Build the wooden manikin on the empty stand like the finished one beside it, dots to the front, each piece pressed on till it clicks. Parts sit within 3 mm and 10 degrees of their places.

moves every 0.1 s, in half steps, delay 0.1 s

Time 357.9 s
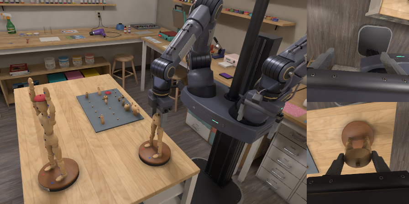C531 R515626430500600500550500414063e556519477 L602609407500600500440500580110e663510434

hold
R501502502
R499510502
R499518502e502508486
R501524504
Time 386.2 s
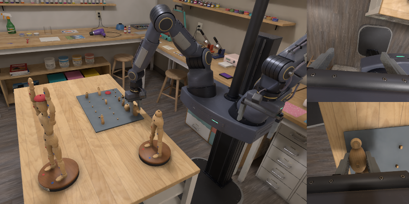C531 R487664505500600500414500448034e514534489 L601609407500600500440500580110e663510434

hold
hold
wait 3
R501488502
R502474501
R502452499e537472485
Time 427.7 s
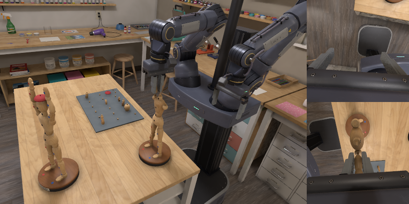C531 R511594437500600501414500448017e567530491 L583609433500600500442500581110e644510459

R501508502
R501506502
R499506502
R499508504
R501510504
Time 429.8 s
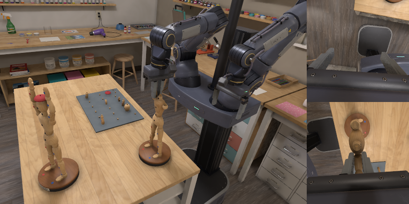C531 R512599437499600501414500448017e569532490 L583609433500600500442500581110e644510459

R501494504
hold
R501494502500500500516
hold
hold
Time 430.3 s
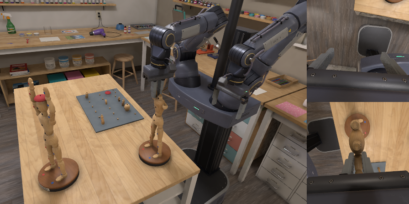C531 R512599437499600501414500448017e568531490 L583609433500600500442500581110e645510459

hold
hold
hold
hold
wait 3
R501486502500500500503e502502499
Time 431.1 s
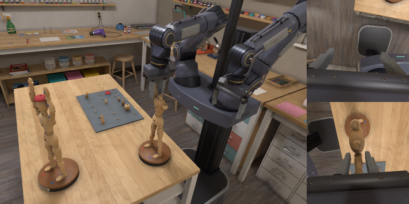C531 R512598437499600501414500448033e568531490 L583609433500600500442500581110e644510459

R501472504e501496502
R498452506e495488509
R492438512e489482516
R473456544e489474524
R454480576e490468528
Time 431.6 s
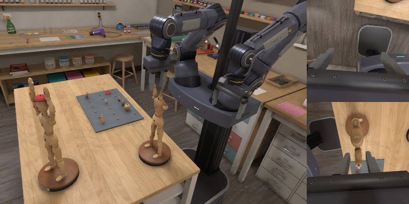C531 R511589438499600501414500448036e567529492 L583609433500600500442500581110e644509459

R442500588e488470528
R439512591e481476524
R435518590500500500500e474480520
R437520586e469482516
R435524586e463484515
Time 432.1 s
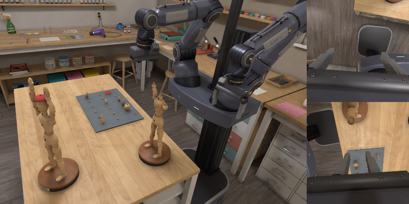C531 R495589460500600500414500448036e563521499 L583609433500600500442500581110e644509459

R435526584e457488513
R433526585500500500500e452492509
R431526583
R430530580
R431530576
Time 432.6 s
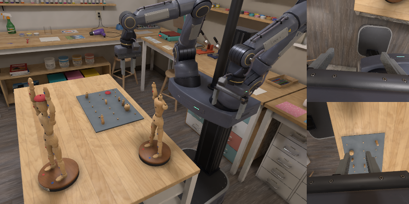C531 R477597483500600500414500448036e550518503 L583609433500600500442500581110e644509459

R431530576
R428532578e429510507
R430534574e428516507
R427536575e422520511
R428534571e423524516
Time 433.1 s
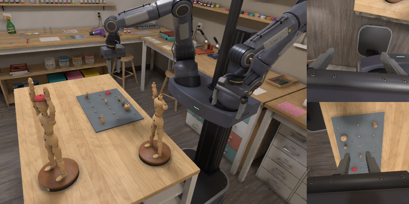C531 R457606503500600500414500448036e530520505 L583609433500600500442500581110e644509459

R427536569499498502500e420528517
R426540571e417534521
R427540567e419540523
R426542563e420546525
R426546564e419552529
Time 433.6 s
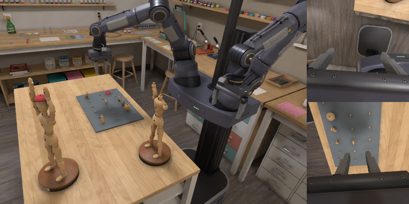C531 R436617522500600500415500447036e508529510 L583609433500600500442500581110e645510459

R427548561e422558532
R428552559e424566535
R429558553
R435562548
R447566539
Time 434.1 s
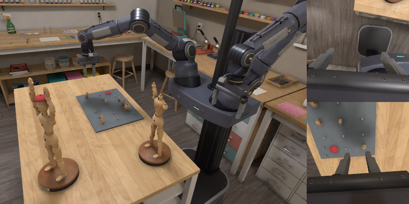C531 R416631538500600500415500447036e487545520 L583609433500600500442500581110e645510460

R464560525
R477550514
R490536506500500500500
R500518500
hold
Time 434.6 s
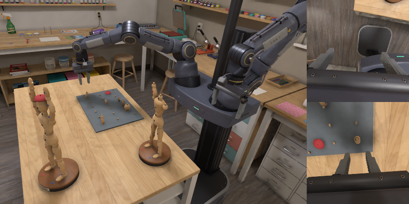C531 R406647545500600500415501447036e477560527 L583609433500600500442500581110e645510460

R502498501
hold
R502500501
R502508499
R504522499499502502500
R504544499499506502500
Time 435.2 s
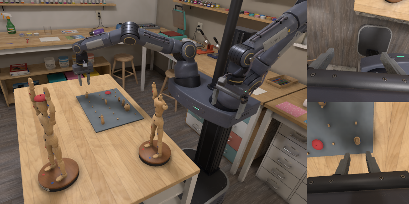C531 R406648544500600500415500447036e477561527 L583609433500600500442500581110e645510460

R504560499500506500500
R502570501500504500500
R502568501e488548499
R504554501e490542497
R502534501
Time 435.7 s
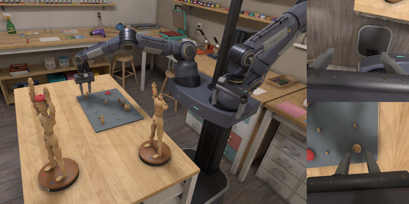C531 R407665544500600500413500451036e474570526 L583609433500600500442500581110e645510459

R502516501
hold
hold
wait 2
R502498499
hold
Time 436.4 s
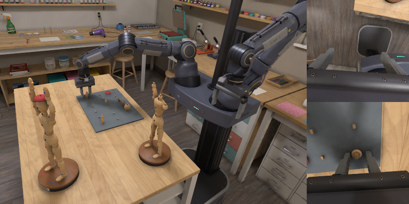C531 R406669544500600500413500451036e474574526 L583609433500600500442500581110e645510459

R504498499
hold
hold
hold
R500496500500500500464
hold
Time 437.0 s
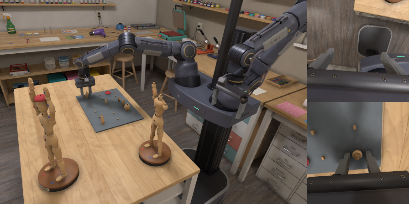C531 R407669544500600500413500451036e474573526 L583609433500600500442500581110e645510459

hold
hold
hold
hold
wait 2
R502488501
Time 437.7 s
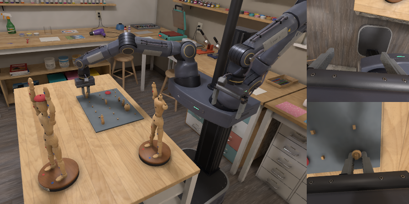C531 R407669544500600500413500451017e474574526 L583609433500600500442500581110e645510459

R502474501
R502454499
R505438495
R509420484
R512412470
